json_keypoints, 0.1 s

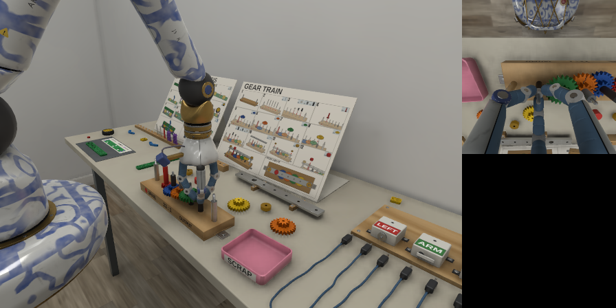R 423 -53 67, -1 0 -100, 51 86 0, 10, tips 0 -13 146, 12 6 146, -11 6 146. Base. Camera 65 -557 415, 62 69 -37, 74 -67 1
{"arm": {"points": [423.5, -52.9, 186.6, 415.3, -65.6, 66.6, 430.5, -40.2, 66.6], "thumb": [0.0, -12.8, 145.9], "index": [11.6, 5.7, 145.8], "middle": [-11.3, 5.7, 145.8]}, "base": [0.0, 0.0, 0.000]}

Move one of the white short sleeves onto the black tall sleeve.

{"arm": {"points": [423.5, -52.8, 187.4, 417.8, -61.5, 67.4, 428.0, -44.3, 67.3], "thumb": [0.0, -11.8, 145.9], "index": [10.6, 5.8, 145.8], "middle": [-10.3, 4.7, 145.9]}}
